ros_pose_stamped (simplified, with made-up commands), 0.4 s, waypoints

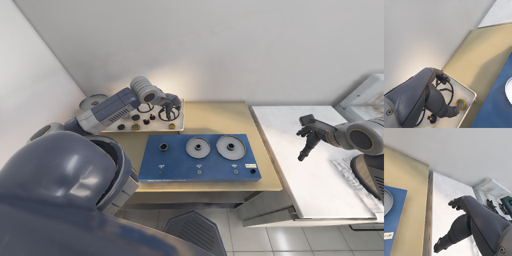R 514 -198 209, 0 0 -100, 100 0 0, 96, tips 15 -12 123, 21 106 124, 4 106 125, -13 107 122, -28 104 102. L 472 338 166, 4 0 -100, -100 -4 -4, 67, tips 15 -5 125, 24 -87 126, 7 -88 125, -10 -41 66, -21 -39 60. Base. Head 28 50. Camera 101 37 610, 57 30 -77, 47 -88 0
right_pose: {position: {x: 0.5139, y: -0.1975, z: 0.2090}, orientation: {x: -0.707, y: -0.707, z: 0.000, w: 0.001}}
right_gripper: {position: 0.0960}
right_thumb: {thumb_x: 0.0150, thumb_y: -0.0120, thumb_z: 0.1231}
right_index: {index_x: 0.0211, index_y: 0.1056, index_z: 0.1242}
right_middle: {middle_x: 0.0039, middle_y: 0.1063, middle_z: 0.1253}
right_ring: {ring_x: -0.0125, ring_y: 0.1067, ring_z: 0.1216}
right_little: {little_x: -0.0281, little_y: 0.1044, little_z: 0.1022}
left_pose: {position: {x: 0.4719, y: 0.3379, z: 0.1656}, orientation: {x: -0.721, y: 0.692, z: -0.015, w: 0.016}}
left_gripper: {position: 0.0672}
left_thumb: {thumb_x: 0.0153, thumb_y: -0.0053, thumb_z: 0.1247}
left_index: {index_x: 0.0235, index_y: -0.0873, index_z: 0.1256}
left_middle: {middle_x: 0.0067, middle_y: -0.0876, middle_z: 0.1254}
left_ring: {ring_x: -0.0097, ring_y: -0.0406, ring_z: 0.0663}
left_little: {little_x: -0.0214, little_y: -0.0389, little_z: 0.0598}
base: {forward: 0.0000, left: 0.0000, turn_left: 0.000}
head: {pan: 0.490, tilt: 0.873}

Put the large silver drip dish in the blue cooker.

right_pose: {position: {x: 0.5140, y: -0.1973, z: 0.2090}, orientation: {x: -0.708, y: -0.707, z: 0.001, w: 0.001}}
left_pose: {position: {x: 0.4470, y: 0.4876, z: 0.1650}, orientation: {x: -0.822, y: 0.567, z: -0.022, w: 0.034}}
left_gripper: {position: 0.0671}
left_thumb: {thumb_x: 0.0154, thumb_y: -0.0054, thumb_z: 0.1247}
left_index: {index_x: 0.0235, index_y: -0.0873, index_z: 0.1258}
left_middle: {middle_x: 0.0067, middle_y: -0.0878, middle_z: 0.1255}
left_ring: {ring_x: -0.0097, ring_y: -0.0406, ring_z: 0.0664}
left_little: {little_x: -0.0208, little_y: -0.0396, little_z: 0.0592}
base: {forward: 0.0001, left: -0.0001, turn_left: 0.000}
head: {pan: 0.487, tilt: 0.873}
